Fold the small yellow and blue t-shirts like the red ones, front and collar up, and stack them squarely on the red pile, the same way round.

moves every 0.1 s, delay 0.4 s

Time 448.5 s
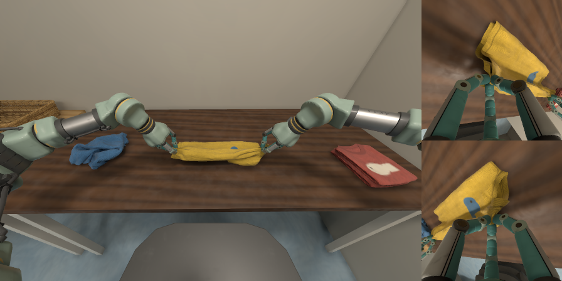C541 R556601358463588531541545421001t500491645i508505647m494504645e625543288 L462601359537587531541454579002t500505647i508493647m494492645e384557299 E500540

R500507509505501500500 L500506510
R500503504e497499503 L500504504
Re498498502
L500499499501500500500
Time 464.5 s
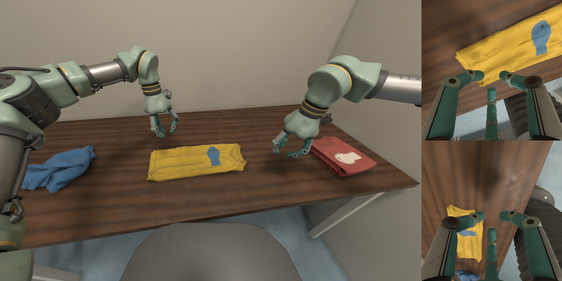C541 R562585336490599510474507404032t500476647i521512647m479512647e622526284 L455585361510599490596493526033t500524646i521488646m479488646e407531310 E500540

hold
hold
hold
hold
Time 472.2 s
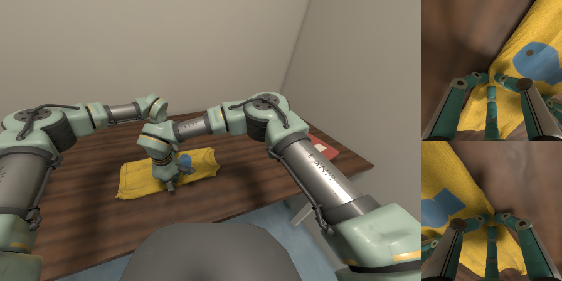C540 R462620326497600509432505427012t500486647i510506647m486508647e532543319 L452620361503600492597495478013t500513647i512493647m486492648e405549313 E500540

Rt500500501 Li494504499
Rt500501500i497499499m502500500 Li493504499
Rt500512494i484491488m517491491 Li496502498
Rt500524486i471483474m530484478 Lt500487494i481510487m517509490
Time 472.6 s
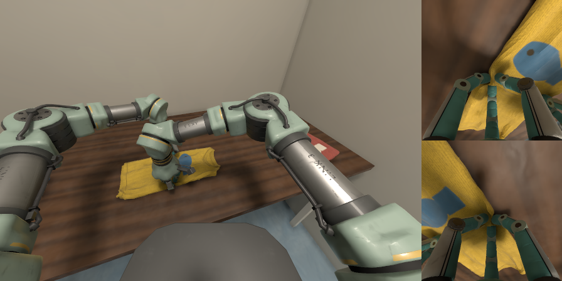C540 R462620326497600509432505427009t500484646i506503647m487507647e532544319 L452620361503600492597495478010t500515647i509495648m487493647e405549313 E500540

Rt500530479i464479461m537480466 Lt500475485i469518472m531517477
Rt500529480m536481467 Lt500469479i462522460m537520466
Rm535482468 Li463522461m536519467
L501501498t500472480
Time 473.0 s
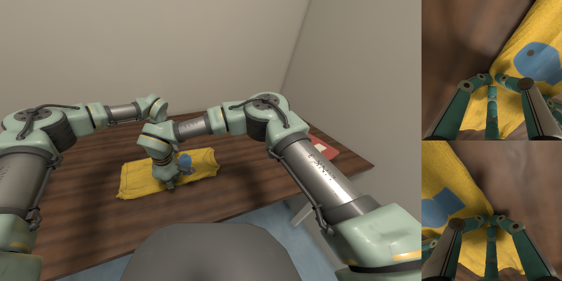C541 R462620326497600509432505427004t500487646i504502647m489505646e532544319 L451620361503600492597495478009t500514647i507496648m487493647e405549313 E500540

R501501499 Lm535519468
hold
L500501498
R501501499
R501501500 L501501498
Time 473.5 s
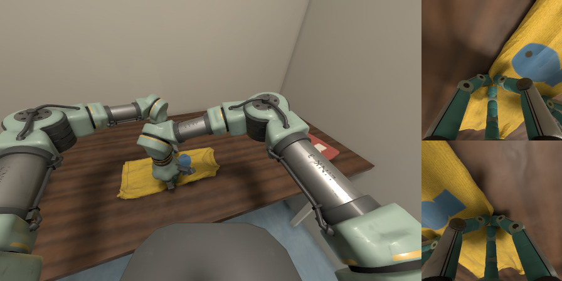C541 R462620326497600509432505427003t500488645i504502646m490504645e532544319 L452620361503600492597495478003t500511645i505496647m489496645e405549313 E500540

L501501498
R500501500 L501501497
hold
R501501501
L501501498
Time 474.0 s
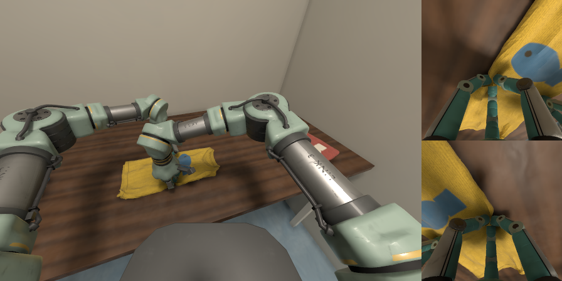C541 R462620327497600509432505427003t500488645i504502646m490504645e532544319 L452620361503600492597495478003t500511645i505496647m489496645e405549313 E500540

R501502501 L501501497
hold
L501501497
R501502501
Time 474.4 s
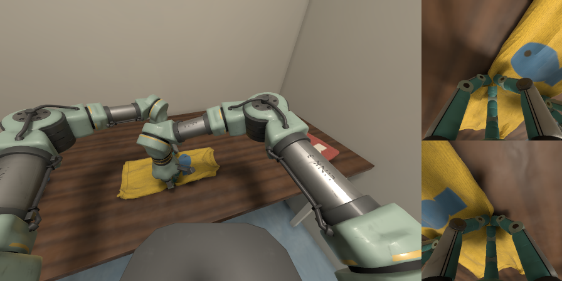C541 R462620327497600509432505427003t500488645i504502646m490504645e531544319 L452620360503600492597495478003t500511645i505496647m489496645e404549313 E500540

hold
hold
hold
R501496499501500500500 L500496499499500500500
